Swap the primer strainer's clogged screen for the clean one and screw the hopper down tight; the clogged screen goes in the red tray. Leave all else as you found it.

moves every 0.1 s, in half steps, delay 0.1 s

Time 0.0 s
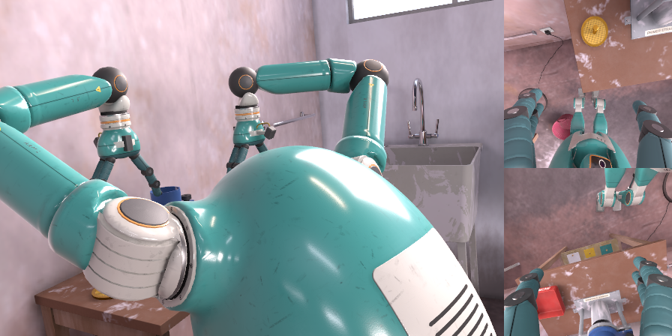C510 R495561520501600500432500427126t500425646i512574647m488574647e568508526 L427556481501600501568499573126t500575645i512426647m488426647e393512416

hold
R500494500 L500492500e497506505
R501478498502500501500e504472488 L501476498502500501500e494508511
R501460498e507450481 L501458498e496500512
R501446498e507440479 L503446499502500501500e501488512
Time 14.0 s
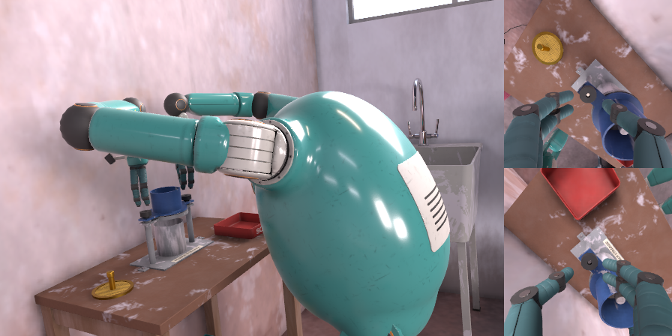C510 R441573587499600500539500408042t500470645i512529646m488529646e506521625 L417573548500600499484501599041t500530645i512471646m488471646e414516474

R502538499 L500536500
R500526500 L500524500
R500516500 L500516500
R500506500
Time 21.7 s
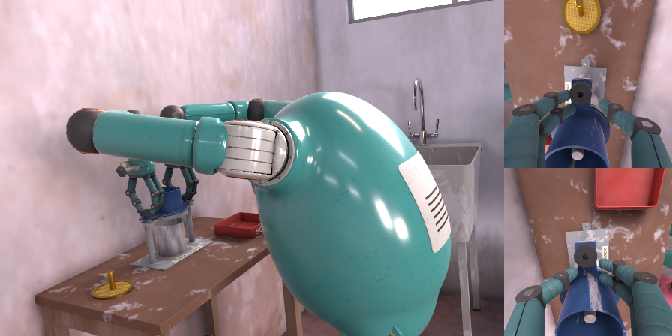C510 R437580582500600500586500450030t500476645i512523646m488524646e501527622 L417580554501600499413501550035t500525646i512469647m488475647e415519480

R519502557e537494526 L513498452i500505500
R528502542i500490498 L496500444i500501500m500499500
R530504514i500495499m500489499 L479504447t500497499i500498500
R526502477i500499500m500489498 L471504461t500491498
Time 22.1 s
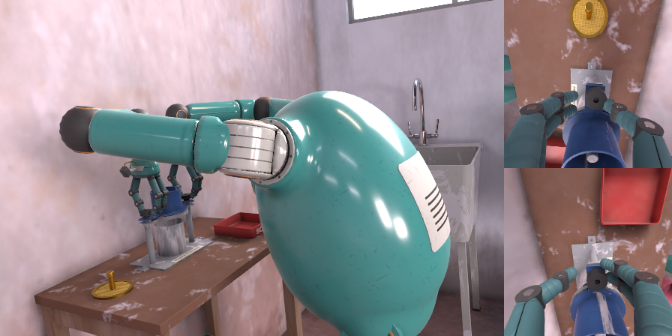C510 R441580592500600499586500449036t500475645i512525647m488532647e508526627 L420580547499600501413499550038t500533647i512478647m488477647e414518473

R515496448m500494499 L469500488t500491498
R498498443m500499500 L476498522t500496499
R479502447i500501500m500502501 L487502551t500499500
R472504458t500508499 L502500557t500501500
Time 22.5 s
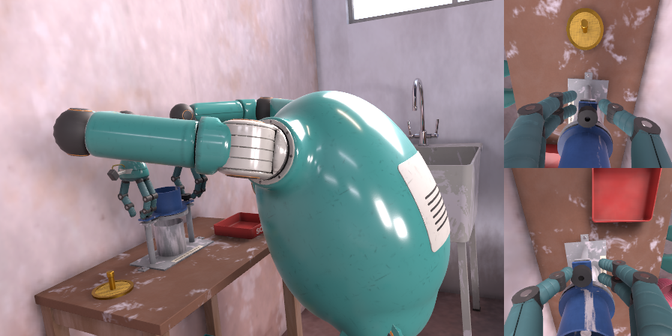C510 R443580585499600501586501449038t500468646i512523647m488522646e507526626 L414580545500600500413500550030t500524645i512476647m488476647e413519470

R470500490t500509499 L518500552m500507499
R474500526t500504499 L529500539i500506499m500510498
R485502552t500501500 L530500514i500511498m500505499
R503502559t500499500 L525500480i500510498m500501500
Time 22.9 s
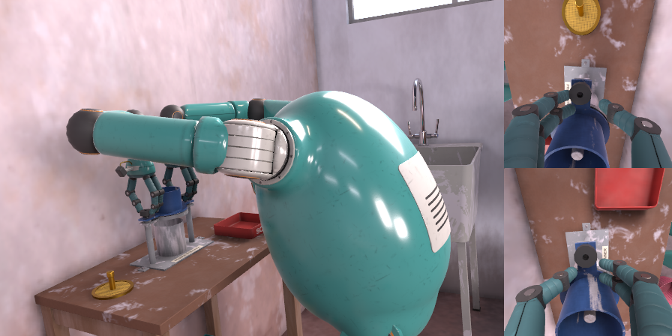C510 R437580582500600500586500450031t500476645i512524647m488524647e502527622 L417580554501600499413501550035t500524645i512469648m488475646e415519480

R520500556i500493499e537494529 L513500452i500504499e492488453
R528502542i500490499m500495499 L496502444i500500501
R531504516t500499500m500489498 L479502447
R525500494i500499500m500489498 L480504456t500491499i500499501
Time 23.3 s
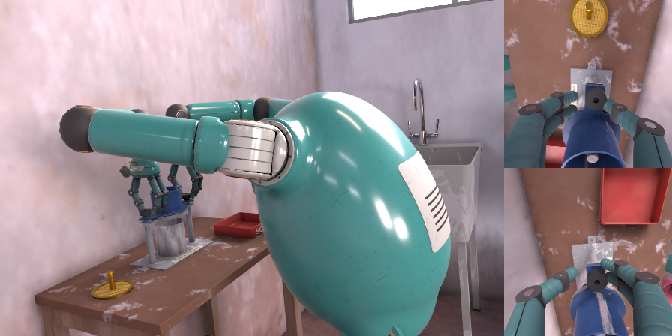C510 R441580592500600499586500449036t500476645i512525647m488531648e508526627 L420580547499600501413499550038t500533646i512478646m488477646e414517473

R514498489 L490500476t500491499i500499500
Rm500499500 Lt500496500
Rm500502500 Lt500499500
Lt500502500
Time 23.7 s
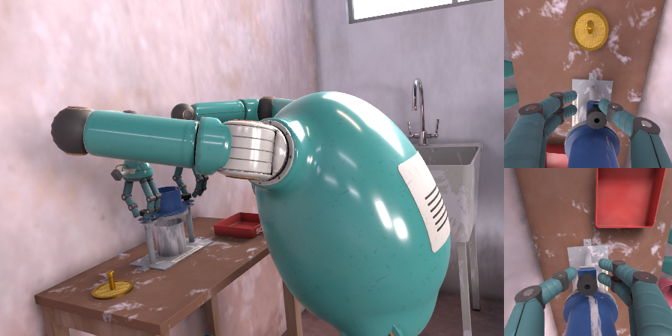C510 R444580591499600500586500450031t500475645i512523647m488522646e510526628 L417580541500600500413500550030t500523645i512476647m488477646e413518467

L500500500
hold
R499500498
hold
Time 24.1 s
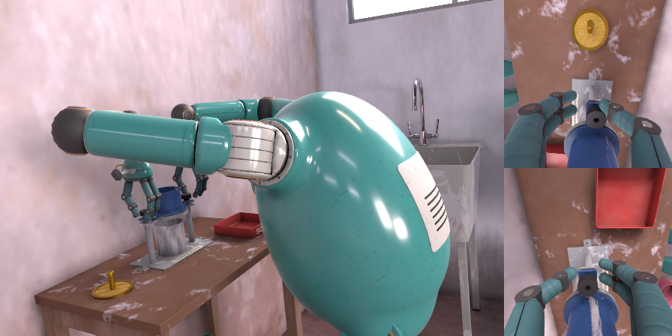C510 R444580591500600500586500450032t500475645i512523647m488524646e510526628 L417580541500600500413500550032t500525645i512476647m488477646e413518467

hold
hold
R501500471 L486500508
R500500446 L475500520
R487500445 L479500539
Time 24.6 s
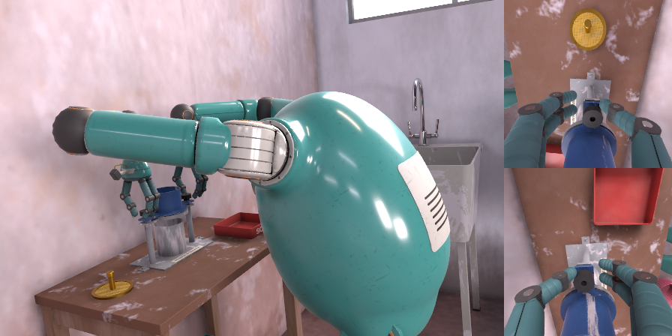C510 R444580587499600500586501449034t500473646i512523647m488524646e509526628 L415580543500600500413500550032t500525645i512476647m488477646e413518468

R475500447t500506499 L495500553
R470500474t500510498 L513500555
R470500509t500507499 L523500549m500509499
R480502543t500501500 L528502527i500508499m500508499
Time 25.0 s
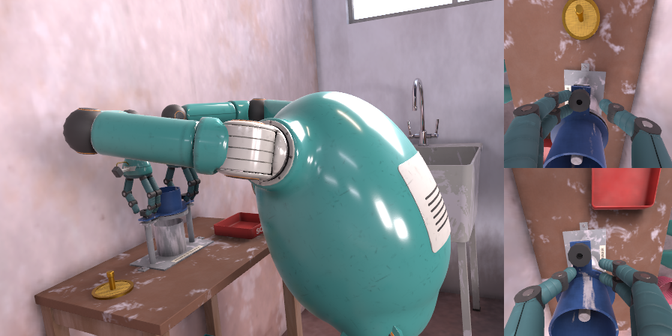C510 R439580579500600500586501450032t500474645i512523647m488524646e502527622 L415580551501600499413501550038t500525645i512469648m488471647e414519477

R493502558e518498515 L528502497i500511498m500503500
R511500556e531492523 L520500464i500509498m500500499
R525500548t500499500i500491498 L506500445i500502499m500499500
R531502531i500491498m500492499 L488502446i500499500
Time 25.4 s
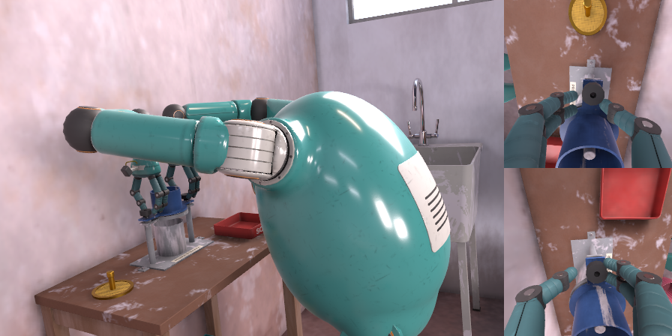C510 R439580589500600499586500450037t500476645i512528647m488532648e505526625 L421580550500600501413499550033t500528646i512478646m488477646e414518477

R529502498i500497499m500489498 L475504452t500493499
R519500462i500500501m500491498 L471502476t500490498
R508498444i500501501m500497500 L471498506t500493499
R488500446m500501500 L481500538t500499500
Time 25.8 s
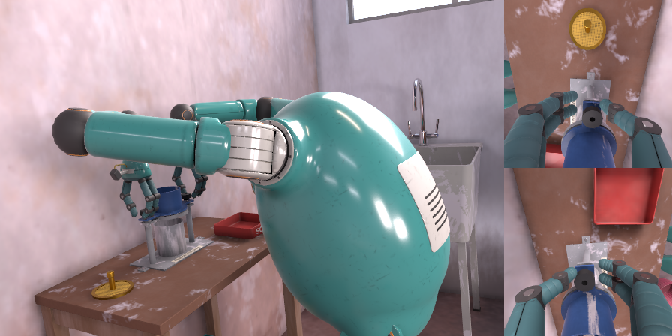C510 R444580587499600500586501449033t500473646i512523647m488522646e509526628 L415580543500600500413500550031t500525645i512477646m488476647e413518468

R476502449m500502501 L494500555
R472502473t500510499 L511498556
R469500507t500507499 L523500549t500501500i500501500m500509498
R479500541t500502500 L529502529i500508499m500508498
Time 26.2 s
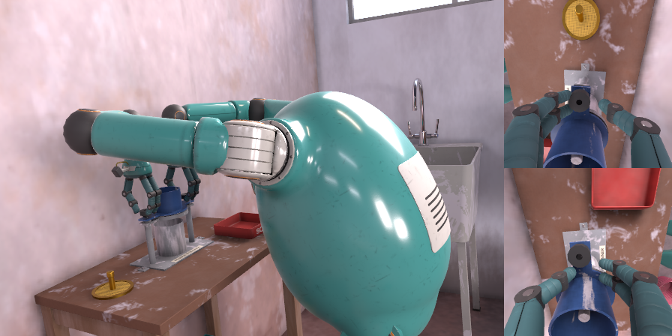C510 R440580579500600500586501450033t500474646i512524647m488523647e502526622 L415580551501600499413501550037t500524645i512469647m488471648e414519477

R493502558t500499500 L528502497i500511499m500502500e500490493
R512500558i500498499 L519498462i500509499
R525500548i500491498e538494528 L506498445i500502500
R529502529i500491498m500492498e536492525 L488502446i500499500
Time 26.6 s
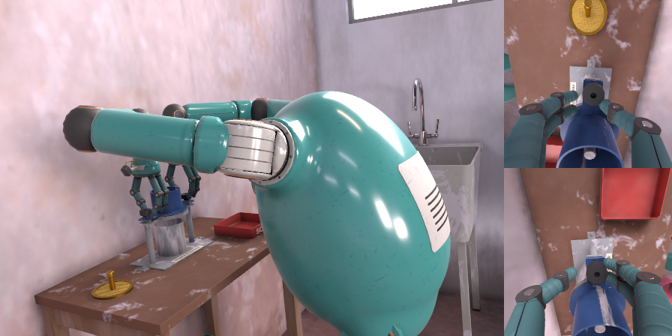C510 R439580589500600499586500450038t500475646i512527647m488533648e505527625 L421579550500600501413499550033t500528646i512478647m488476647e415518477

R529502498i500497500m500489498 L475504452t500493499
R519500462i500500501m500491498 L471502476t500490498
R506498442i500501500m500497499 L471500506t500493499
R489500444i500501500m500501500 L479500539t500499500
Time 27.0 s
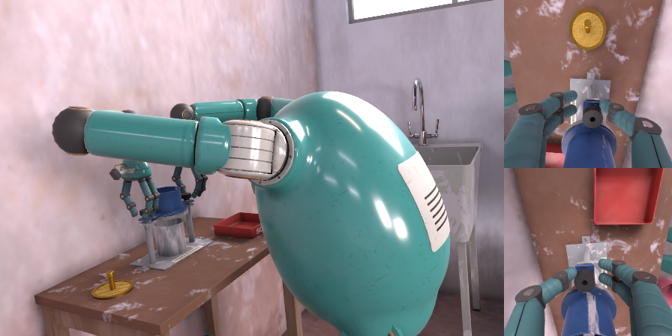C510 R444580587499600500586501449033t500473646i512523647m488522646e509526628 L415580543500600500413500550031t500525645i512477647m488476647e413518468

R476502449t500506499 L494500555
R471502476t500510498 L511498556
R470500509t500507499 L523500549t500501500m500509498
R479500541t500502500 L529502529i500508499m500508498
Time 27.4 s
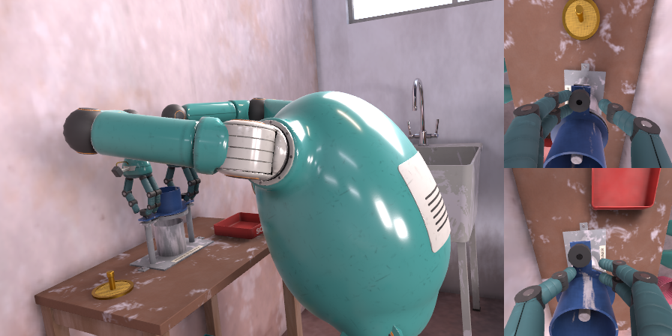C510 R439580579500600500586500450032t500474646i512524647m488523646e502526622 L415579551501600499413501550037t500524646i512469648m488470648e414519477

R493502558t500499500 L528502497i500511498m500502499
R512500558 L519498462i500509498
R525500548i500491498e538494528 L506498445i500502500m500499501
R529502529i500491498m500492499e533490522 L488502446i500499500
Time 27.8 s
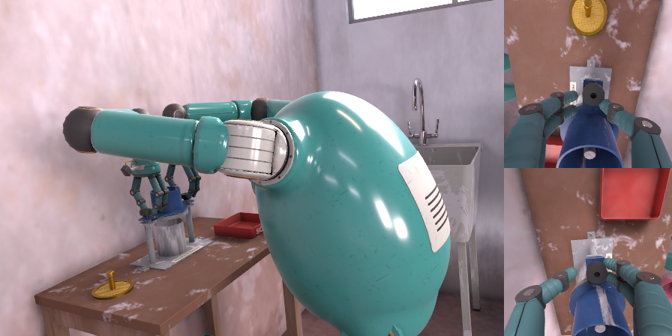C510 R439580589500600499586500450038t500475645i512527647m488533648e505527625 L421579550500600501413499550033t500528646i512478646m488477646e414518477

R529502498i500497499m500489498 L475504452t500493499
R521500461i500500501m500490498 L471502476t500490498i500498500
R506498442i500501501m500497500 L471500506t500493498
R487500445m500501500 L481500538t500498500
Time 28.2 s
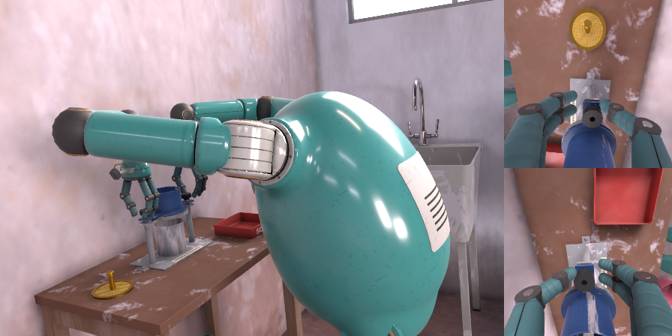C510 R444580588499600500586500449031t500475645i512523646m488523646e509525628 L416579542500600500413500550032t500526646i512477646m488476647e413518468

R476502449t500506499m500502501 L494500555t500501500
R472502477t500510499 L511498556m500503499
R470500512t500505499 L523500549m500509498e511494545
R479502541t500501500 L528502527i500508499m500507498
